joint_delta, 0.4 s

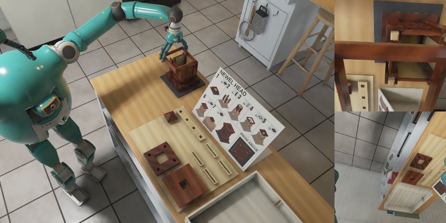R joints 163 54 -62 96 -40 115 -173, 209 -54 566, 26 0 -96, 0 100 0, 126, tips 0 -75 146, 12 74 147, -12 74 147. L joints 50 103 -30 70 -79 97 55, 397 639 226, -1 1 -100, 39 92 1, 126, tips 0 78 144, 12 -77 145, -12 -77 145. Torso joints 450. Base. Camera 1005 -289 1194, -35 49 -80, 82 57 0

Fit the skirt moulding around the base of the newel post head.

L538451490357433520387497t500472508i500521507m500523507 B500500500
